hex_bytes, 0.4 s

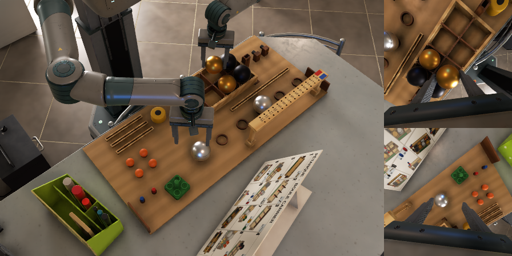R -2 1108 637, 0 100 -1, -100 1 8, 90. L 85 1179 1024, 0 100 0, -100 0 8, 72. Base. Camera 2181, 0 85 53, 100 0 0

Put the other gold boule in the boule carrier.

8008008008008008004B880B7FD931800800800837800800800
